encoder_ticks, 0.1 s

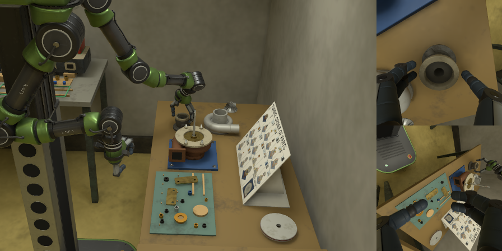R joints -3 -41 142 0 -100 -69, 235 -128 254, 21 61 -76, 22 73 65, 40, tips 0 -29 129, 12 28 130, -12 28 131. L joints 32 21 54 -35 -95 -58, 436 512 61, 0 0 -100, -87 50 0, 88, tips 0 53 145, 12 -52 147, -12 -52 147. Torso joints 816. Base. Camera 423 -1363 1184, 2 85 -53, 100 0 4
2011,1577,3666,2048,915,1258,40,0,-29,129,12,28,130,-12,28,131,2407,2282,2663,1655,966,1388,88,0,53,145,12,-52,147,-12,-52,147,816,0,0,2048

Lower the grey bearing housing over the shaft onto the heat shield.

2011,1577,3666,2048,915,1258,40,0,-29,129,12,28,130,-12,28,131,2407,2282,2663,1655,965,1388,80,0,48,145,12,-47,147,-12,-48,147,816,0,0,2048
